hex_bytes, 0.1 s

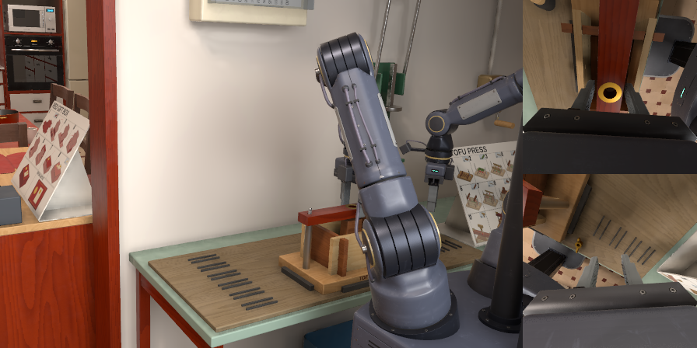R 477 448 1462, 0 100 -1, 36 1 93, 38. L 245 431 1342, 1 100 0, 53 -1 -85, 50. Base. Camera 1402, 1 25 97, 100 -5 0

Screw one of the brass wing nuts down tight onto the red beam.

7F97D082B800800800A887FD8027C58008008008CA800800800
